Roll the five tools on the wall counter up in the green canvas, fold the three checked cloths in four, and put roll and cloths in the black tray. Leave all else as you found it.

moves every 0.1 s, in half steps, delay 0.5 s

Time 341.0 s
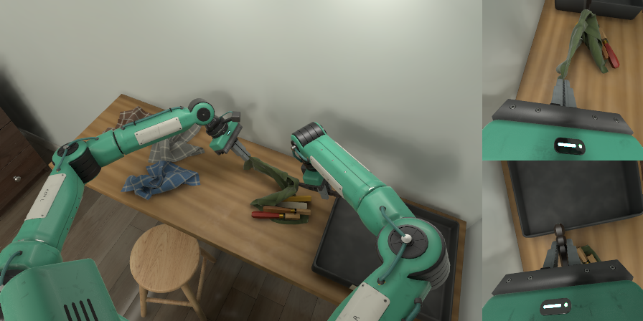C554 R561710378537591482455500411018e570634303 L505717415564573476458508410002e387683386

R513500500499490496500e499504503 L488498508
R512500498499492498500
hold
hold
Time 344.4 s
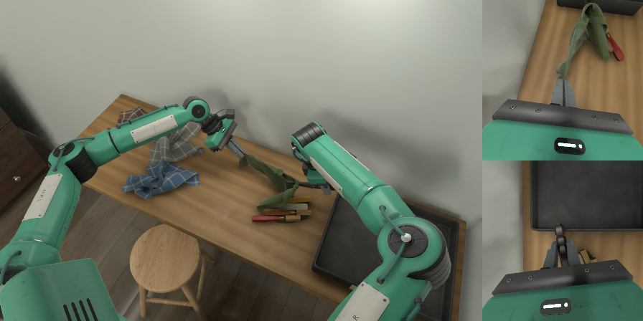C554 R563710382540591489473500404018e570633303 L501717418564573476458508410002e384683386

hold
hold
hold
hold
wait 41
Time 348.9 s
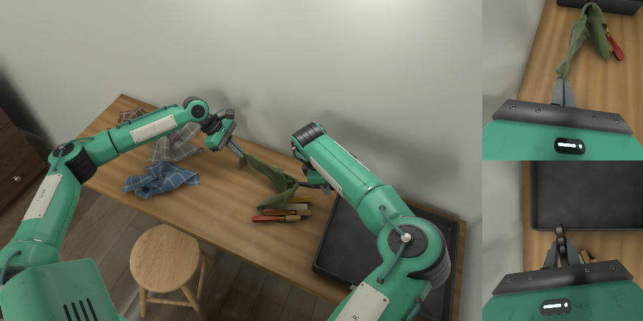C554 R563710382539591489473500404018e570633303 L500717418564573476458508410002e384684386

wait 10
L488498508
L486498509
L482498510
L481498513
L481496513
L484496510
L484498510
hold
hold
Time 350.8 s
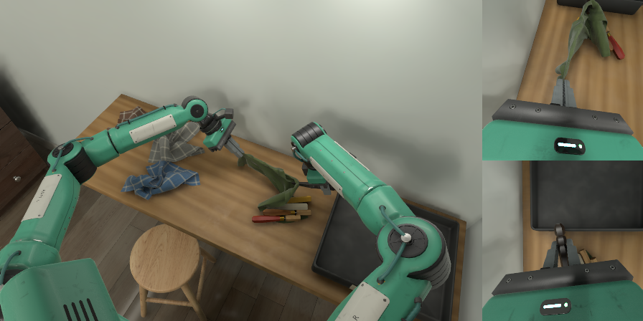C554 R563710382540591489473500404018e570633303 L499717419564573476458508410002e383684386

hold
hold
hold
L486496509
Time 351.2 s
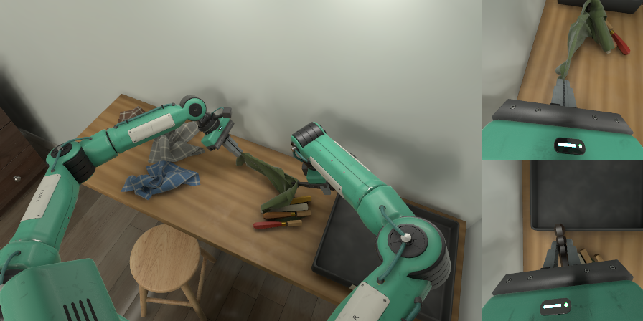C554 R563710382539591489473500404018e570633303 L498717420564573476458508410002e383684386

L482496510
L481496511
L479498514
L477498514
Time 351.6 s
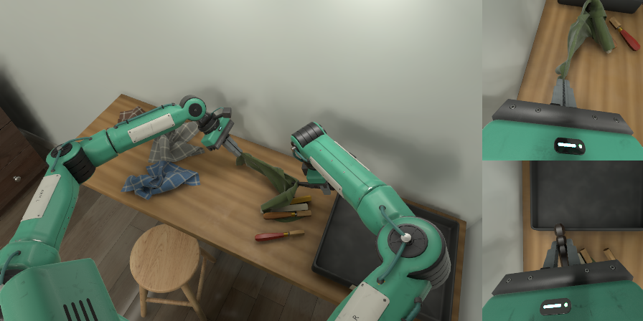C554 R563710382539591489473500404018e570633303 L498717420564573476458508410002e383684386

L477498514
L479498514
L481498513
hold
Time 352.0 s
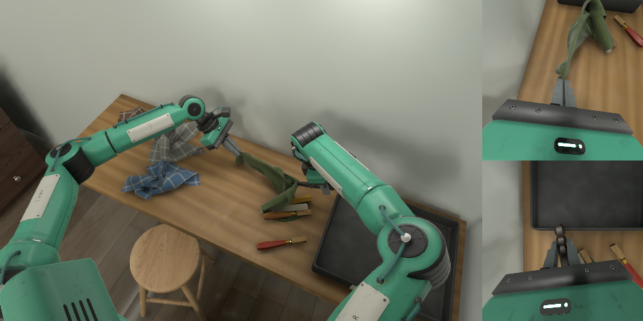C554 R562710382539591489473500404018e570633303 L497717420564573476458508410002e382684386

hold
hold
hold
hold
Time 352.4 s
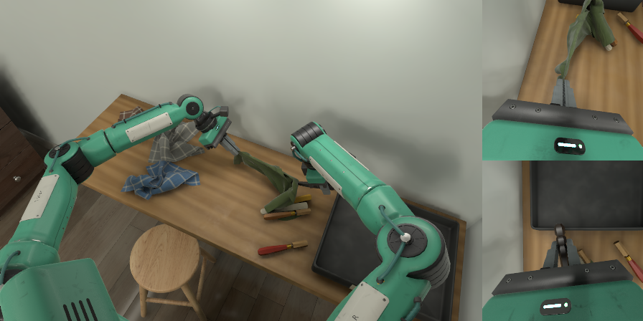C554 R562710382539591489472500404018e570633303 L496717421564573476458508410002e381684385

hold
hold
hold
hold
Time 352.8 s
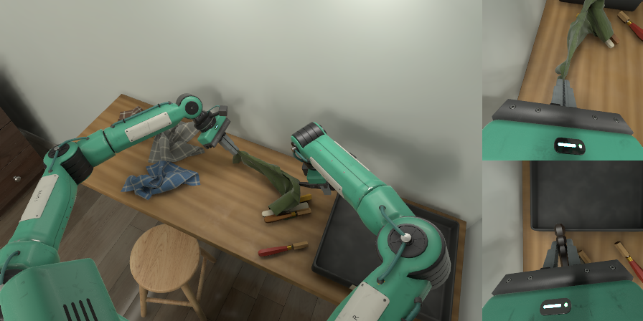C554 R563710382540591489473500404018e570633303 L495717422564573476458508410002e381684385

R504504501500496500500
R500510511501494502500
R493518522501492504500
R489524529501490508500
R488526527501488510500
R490526525503490509500
R490526520503492509500
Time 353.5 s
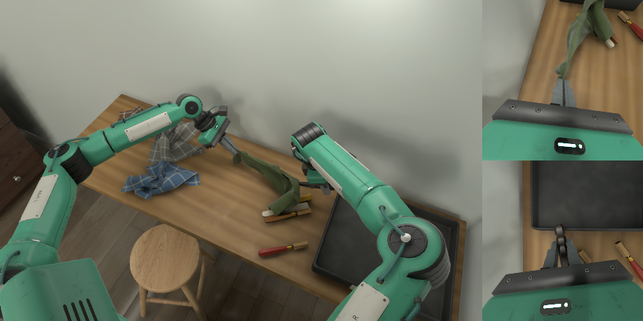C554 R562711383539592490474500403018e570633303 L495717422564573477458508410002e381684385

R491528518501494510500
R491526518501494510500
R491526516503494508500
R492526513503494508500
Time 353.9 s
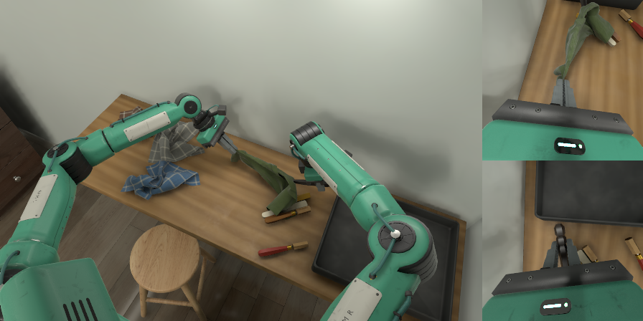C554 R560716389534594493481499402018e568638306 L494717423564574477458508409002e380684385

R495528510501494510500
R496524508501496510500
R498522505503496508500
R499514503502496506500
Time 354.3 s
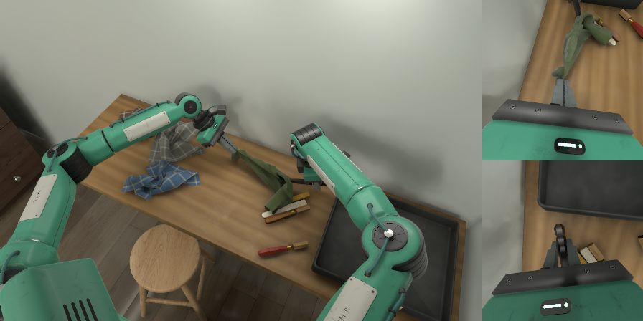C554 R558722393527596495485499401018e568643308 L494717423563574477458508409002e380683385

R500508500
R500504500
hold
hold
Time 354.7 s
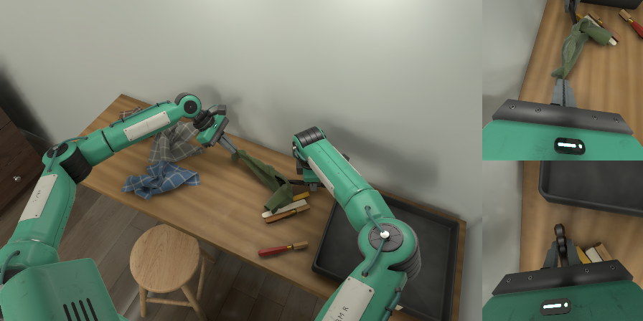C554 R556728396521598497489500401018e568649310 L494717423563574477458508409002e380683385

hold
hold
hold
R501498496
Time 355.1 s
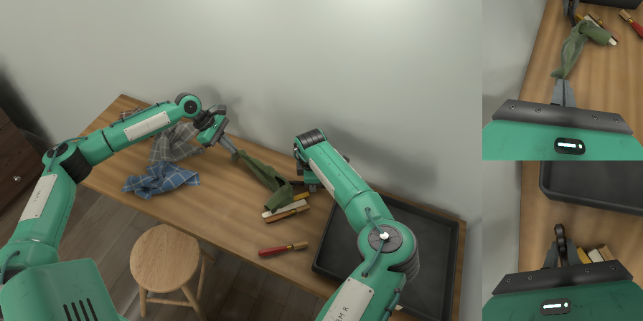C554 R557730397519598498490500400018e568650310 L494717423563574477458508409002e380683385

hold
hold
R501498497
hold
R501498497500500500516
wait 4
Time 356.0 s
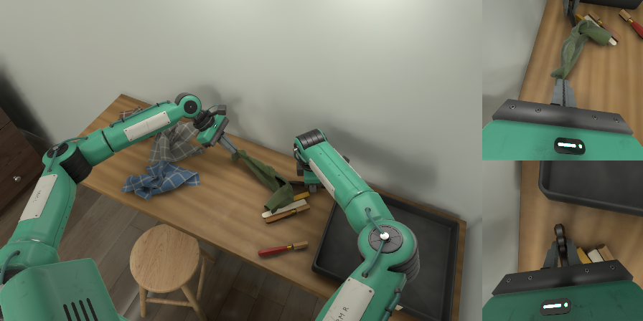C554 R557730396519598498490500400018e568650310 L494717423563574477458508409002e380683385

hold
hold
hold
R497486499500500500503
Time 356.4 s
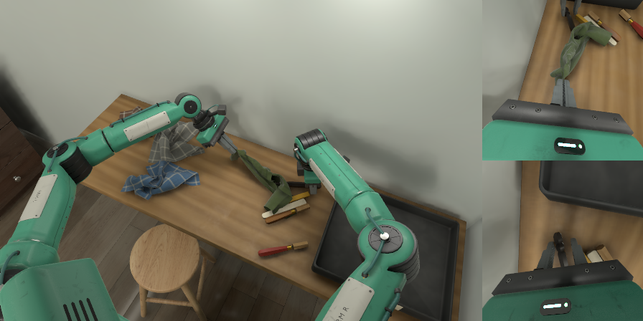C554 R557730396519598498490500400034e568650310 L494717423563574477458508409002e380683385

R495472498500500500505
R495456498
R496448495501500502503
R494446489501496504500
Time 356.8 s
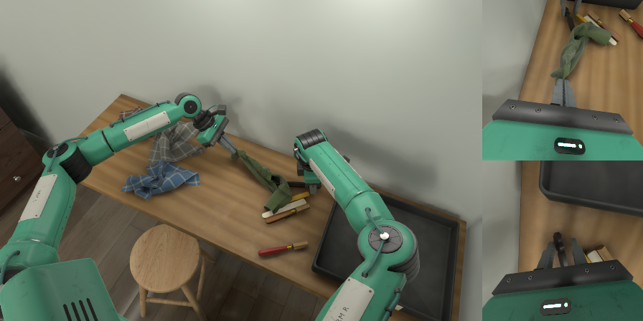C554 R557730396519598498490500400034e568650310 L494717423563574477458508409002e380683385

R492450477500492506504
R483450453501488508500
R475452428500484511504e545466446
R467458412500482513500e550468436
